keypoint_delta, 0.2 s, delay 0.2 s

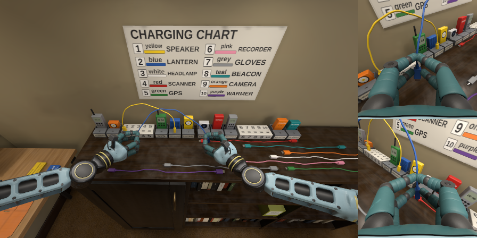R 122 465 384, -48 13 87, 81 -31 50, 0, tips 18 -7 126, 19 3 125, -19 11 130, -19 -11 130. L -181 464 385, 48 23 85, 83 19 -52, 0, tips 18 3 131, 19 -6 132, -19 -13 131, -19 13 130. Base. Head 0 43. Camera 577, 0 68 73, 100 0 0

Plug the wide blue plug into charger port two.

R420514487587466539594475523t500505498i500491495m500478488r500522488 L518521487419453542404459527t500472479i500541466m500539472r500461473 B500500500 E500500
